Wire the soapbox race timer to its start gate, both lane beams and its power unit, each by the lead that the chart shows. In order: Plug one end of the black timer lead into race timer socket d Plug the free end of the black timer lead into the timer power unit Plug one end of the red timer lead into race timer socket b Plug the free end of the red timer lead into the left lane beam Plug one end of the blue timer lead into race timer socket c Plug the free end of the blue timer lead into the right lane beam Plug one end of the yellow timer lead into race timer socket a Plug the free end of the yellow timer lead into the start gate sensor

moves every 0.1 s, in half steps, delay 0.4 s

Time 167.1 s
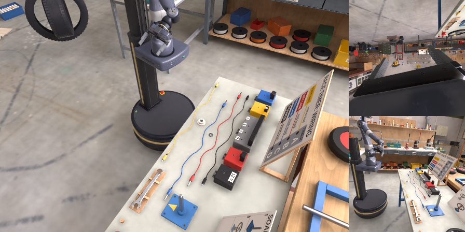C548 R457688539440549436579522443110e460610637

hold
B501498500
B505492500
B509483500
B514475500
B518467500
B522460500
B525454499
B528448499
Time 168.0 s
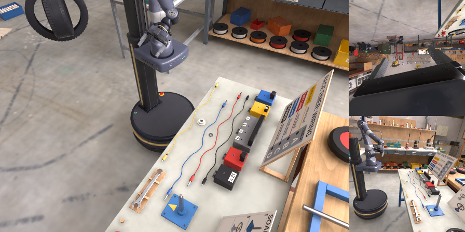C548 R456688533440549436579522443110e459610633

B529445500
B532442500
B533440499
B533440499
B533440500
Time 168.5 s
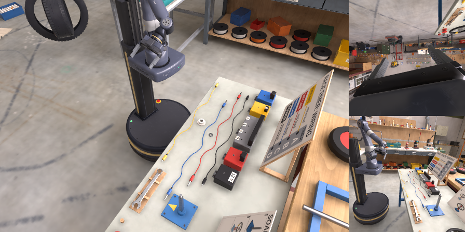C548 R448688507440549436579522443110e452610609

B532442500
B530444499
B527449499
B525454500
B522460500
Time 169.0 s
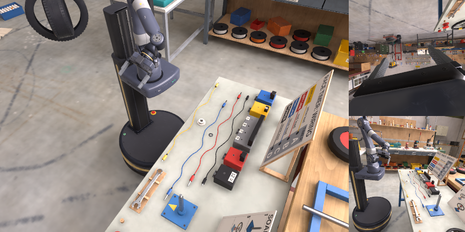C548 R438688471440549436579522443110e442610573

B518467500
B514475500
B510483500
B505491500
hold
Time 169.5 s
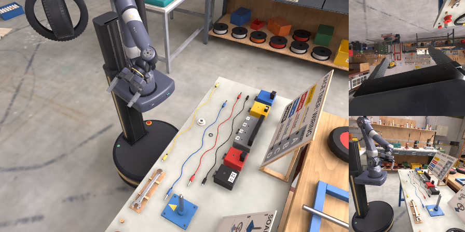C548 R429688443440549437579522443110e434610544

hold
hold
hold
R501500498500500500460
R506500495497504493460
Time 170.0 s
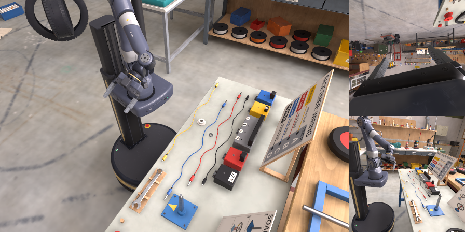C548 R428688436440549436579522443110e432610535

R516498491493508485460
R528496485489512478460
R538496480483518469460
R550496477479526461460
R562494475478530455460
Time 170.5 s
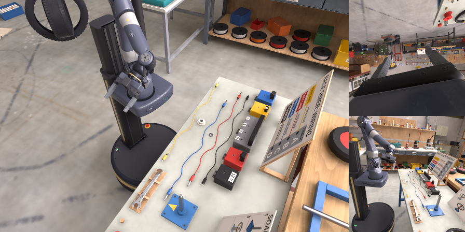C548 R429688436441550437578519441093e432610534

R569496475478532451500
R574498478480532449500
R579498482480534449500
R581498486481536450500
R586498489484536450500
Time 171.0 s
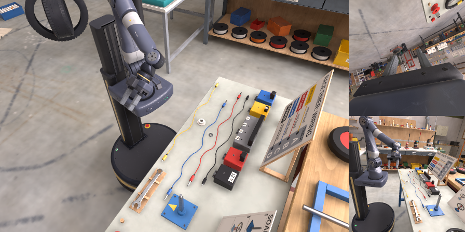C548 R442687430446559440563482425048e434609527

R591498493487536449500
R594498498488538450500
R597500502493540451500
R603500506496540451500
R604498512497540452500
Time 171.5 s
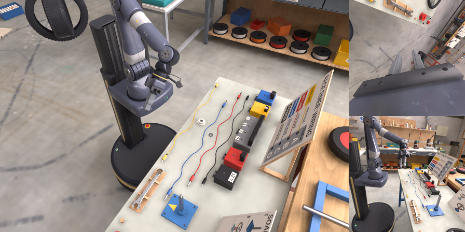C548 R465686427458572445518447417031e439608518

R608498520500544451500
R610498524503544453500
R609496530505542457500
R608494537509542460500
R609494542511544459500
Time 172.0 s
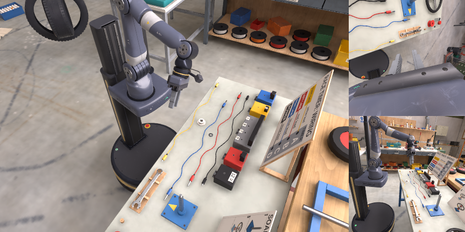C548 R493686429474585455461448424031e447608510

R607494546515542461500
R604490551517540465500
R601488554519540469500
R597488560522540472500
R595488564523538474500
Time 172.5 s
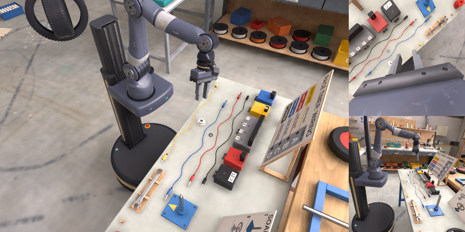C548 R523685439493595469418476447031e458610504

R591486569525538478500
R586484572527536480500
R583482577528534481500
R580480581530534485500
R577480586531534487500
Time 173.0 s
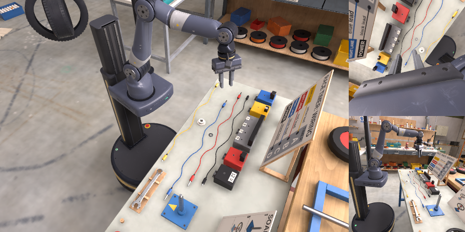C548 R551682456509599487402507481031e469613501

R571478586531534490500
R568474591535532492500
R564474594535530495500
R556474598536528498500
R550472599536526501500
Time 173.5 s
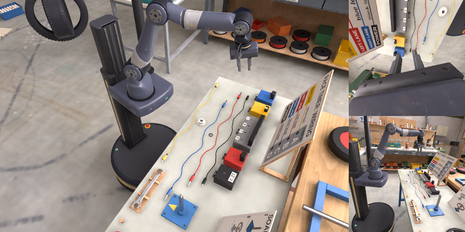C548 R573677478522597509404520518031e479617501

R541474587532522503500
R532478573528518505500
R519482553519512504500
R512486535513508502500
R503492517507504500500
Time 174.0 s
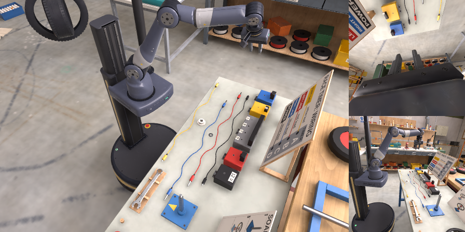C548 R589670504528591532413510548031e489622504

hold
R497498500
hold
hold
hold
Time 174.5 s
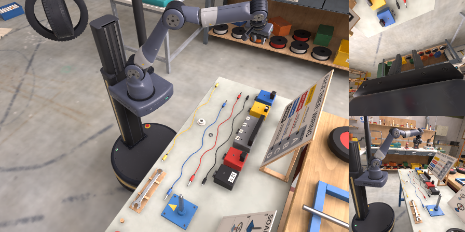C548 R594667515528587542417500556031e494625505

R496496499
R494496498
hold
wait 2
R496500499
R496506499e500508500
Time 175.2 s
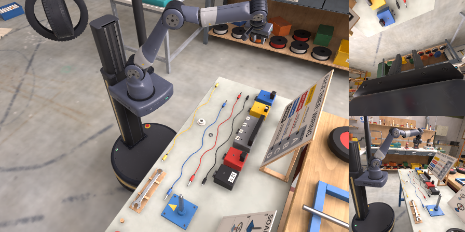C548 R593666515528586542417500556031e494625506

R496514499e500518500
R498522499e500526500
R498528499e500532500
R497536500e500538500
R496542499e500540500
R496550499e498540499
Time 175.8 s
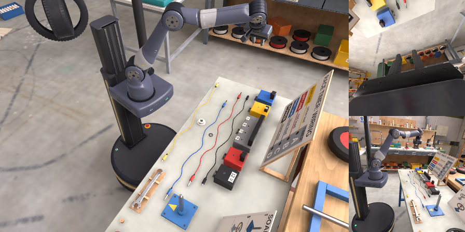C548 R593669515528586542417500556031e493627506

R496548499e500540500
R497540500e500540500
R497536500e500540500
R497536498e500540500
R497538498e500540500
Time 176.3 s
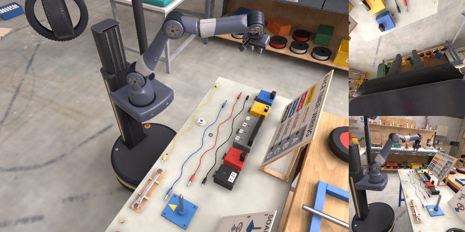C548 R593681515528586542417500556031e493637506

R497538500e500540500
R497540500e500540500
R497536500e500540500
R497536498e500542500
R497538498e500542500
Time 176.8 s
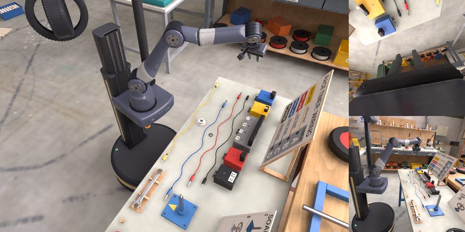C548 R593692515528586542417500556031e493648506

R497540500e500542500
R497542500e500542500
R497540500e500542500
R497540498e500542500
R498538499e500542500
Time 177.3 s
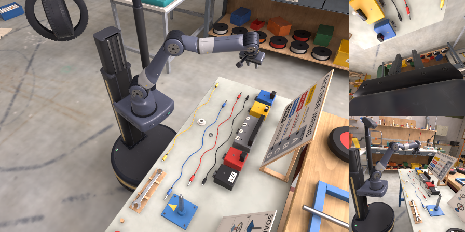C548 R593703515528586542417500556031e493659506

R497538500e500542500
R497540500e500542500
R496540499e500542500
R498540499e500542500
R498538499e500542500
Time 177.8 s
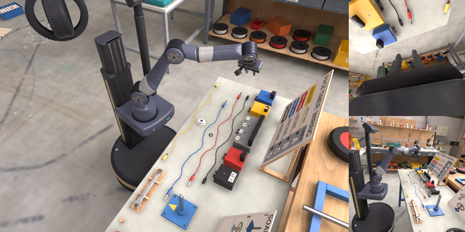C548 R593715515528586542417500556031e493670506

R497538500e500540500
R496536499e500540500
R497538500e500542500
R498540499e500542500
R498540499e500542500
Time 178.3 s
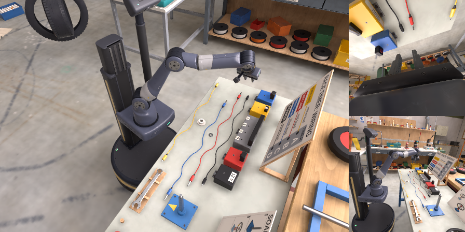C548 R593726515528586542417500556031e493682506

R498536499e500542500
R497532500e500542500
R497524500e500538500
R496516499e500524500
Re500510500
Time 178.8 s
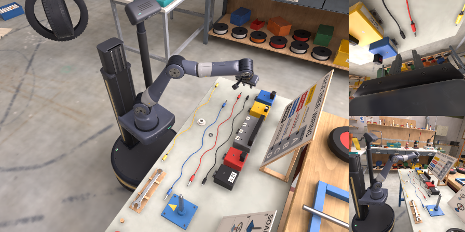C548 R593737515528586542417500556031e493693506

R498500499
hold
hold
R497502500500500500490
R500512503500498500500
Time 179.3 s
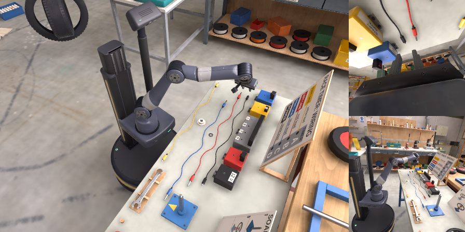C548 R593742515528586542417500556031e493701506

R507524507500494500500
R515544510500488500500
R520558514500484500500
R515568513500486500500
R510566510501490498500
R505546503
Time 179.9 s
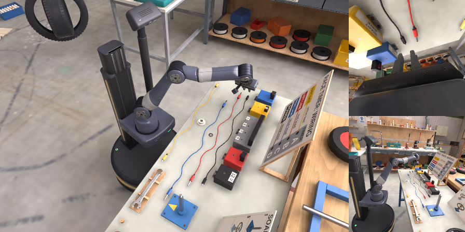C548 R594745515527587542416500555021e495702506

R500526500
R497512500
R498508499
hold
hold
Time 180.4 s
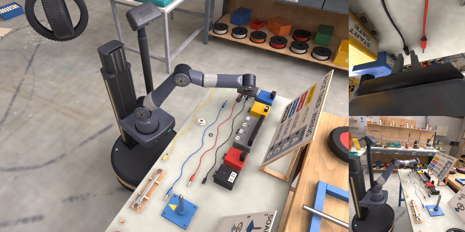C548 R598761518523586545411500546021e501707505

hold
R497500500
R497504500
hold
hold
R498504499
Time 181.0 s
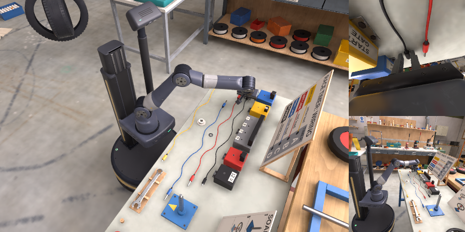C548 R598764518523586545411500546021e501707505

R498506499
hold
hold
R498506499499500502479
hold
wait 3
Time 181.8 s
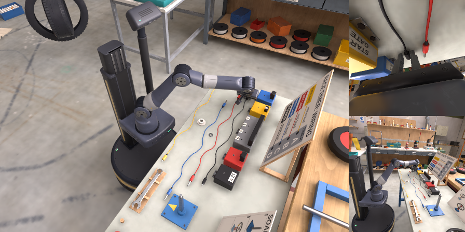C548 R598764518523586545411500546020e501707505

hold
R500492497497500498500
R501474496491502496500
R504450491479508492500
R507440480465514490500
R509436467456516489500
R509440455451514490500
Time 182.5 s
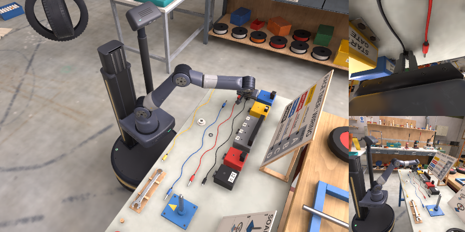C548 R598764518523587544411500546012e501707505

R509446442448512491500
R505456433449510493500
R497464424447508495500
R489472419447506499500
R479478415446504504500
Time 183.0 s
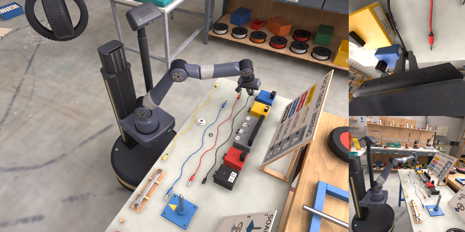C548 R601749511534593511417524551012e496702511

R471486412445500508500
R466492413446498511500
R460494411448496515500
R455498410451492522500
R451500410453490526500
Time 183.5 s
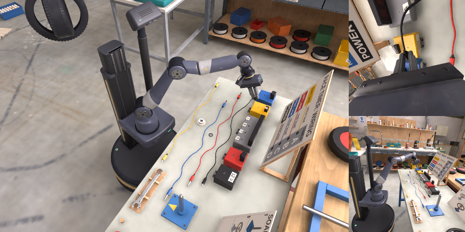C548 R600740491536586465421549538012e494701514

R448500410456486528500
R445500408460484533500
R444500405466484538500
R446502406472482539500
R450504414480482539500
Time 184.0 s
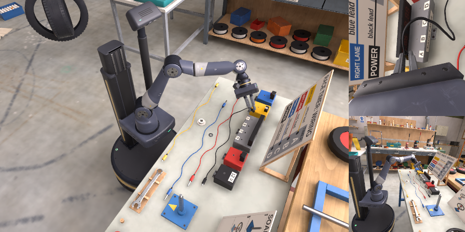C548 R590739467528566430412547509012e488697513

R455508422484482537500
R470516445492488526500
R486520468498494513500
R495516487
R497510498499500502500
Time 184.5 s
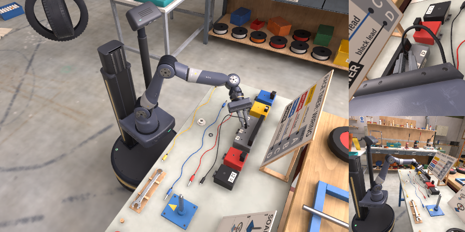C548 R576740442522551417402514483012e482694507

R497508500
hold
hold
hold
hold
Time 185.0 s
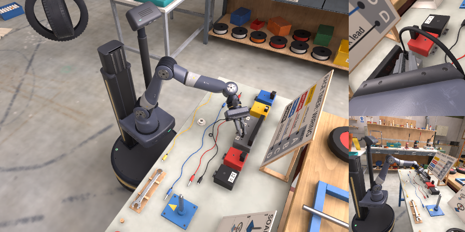C548 R572744433520551416403500476012e481694504

hold
R500510503
R504522505
R502524504
R499520502
R500524500
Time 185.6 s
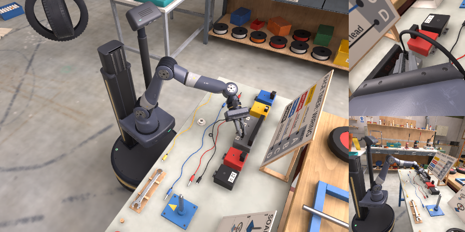C548 R572745433520550416403500476012e481694504

R500528500
R500526500
hold
hold
R498512499
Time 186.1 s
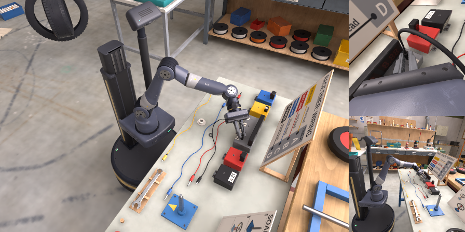C548 R573749434520549415403500477012e483694504

R498508499
R498502499
R500496500
hold
hold
R500494500501500498515
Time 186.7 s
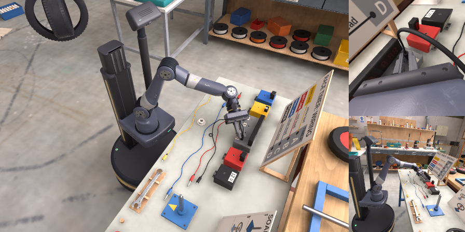C548 R573750434520549415403500477012e483695504

hold
hold
hold
R496498502
R494492513
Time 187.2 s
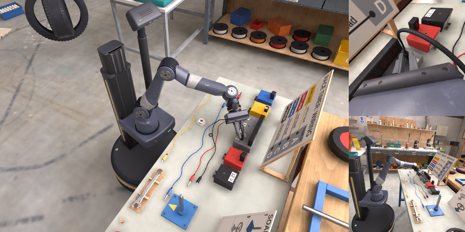C548 R573750434520551416403500477018e483695504

R492484529
R499474553500500493500
R510466573503500485500
R528464583506500475500
R540458579507500469503
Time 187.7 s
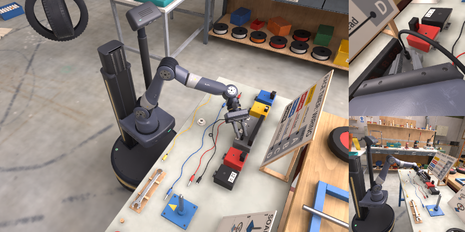C548 R573749435520551416403500477027e482694505

R526440547507496480500
R501420516505488496500
R477424484504478515500
R462444464503468531500
R453464455502464538500
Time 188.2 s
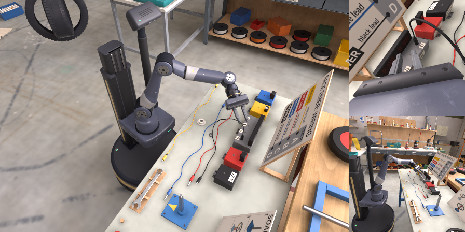C548 R578741454529549418404517477030e479692511

R448472452502462538500
R448480449502462538500
R446484448502462538500
R443490448503462541500
R443492448503462541500
